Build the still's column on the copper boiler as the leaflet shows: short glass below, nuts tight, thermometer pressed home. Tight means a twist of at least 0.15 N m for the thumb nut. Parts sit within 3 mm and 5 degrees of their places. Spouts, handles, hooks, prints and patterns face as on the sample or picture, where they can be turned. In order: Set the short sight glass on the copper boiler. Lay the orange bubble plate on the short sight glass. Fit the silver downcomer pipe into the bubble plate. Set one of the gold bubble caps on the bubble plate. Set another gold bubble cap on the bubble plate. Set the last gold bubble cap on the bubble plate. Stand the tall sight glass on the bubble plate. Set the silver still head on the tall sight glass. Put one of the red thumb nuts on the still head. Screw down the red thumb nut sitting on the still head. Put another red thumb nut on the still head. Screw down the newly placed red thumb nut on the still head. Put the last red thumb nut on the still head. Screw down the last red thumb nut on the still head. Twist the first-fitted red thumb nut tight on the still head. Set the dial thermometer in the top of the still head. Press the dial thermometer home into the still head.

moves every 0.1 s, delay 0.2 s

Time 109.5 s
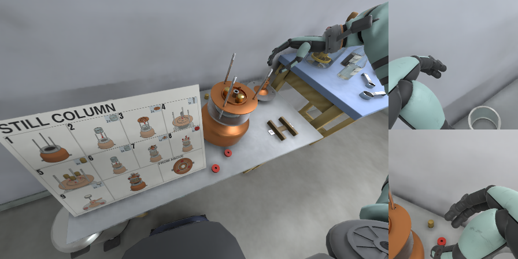C556 R570552350445579472455500589035t512516604i520563605m506563605e622545276 L414529307556582509516500401081t513524594i518397595m504396597e372522214 E486537

R470534528
R468536528
R468537527
R468538527501500500500
R468538526
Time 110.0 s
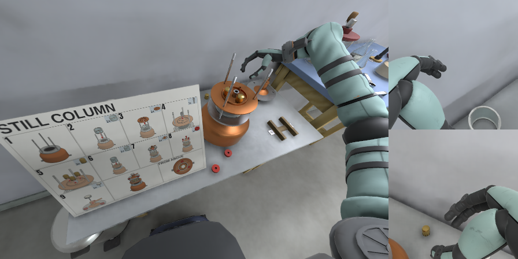C556 R555570365445579472454500589035t512516604i520563605m506563605e609557289 L414529307556582509516500401081t513524594i518397595m504396597e372522214 E486537

R472534522
R477529517
R484521511
R490513505
R495506501
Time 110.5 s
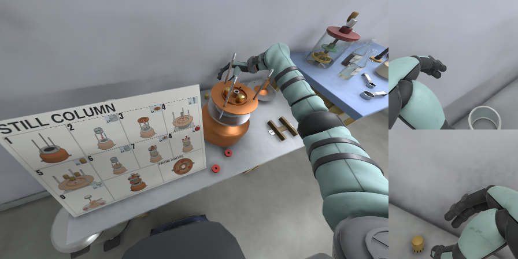C556 R539590378445579471454500589035t512516604i520563605m506563605e590565299 L414529307556582509516500401081t513524594i518397595m504396597e372522214 E486537

R499501499500500500500
hold
hold
hold
hold
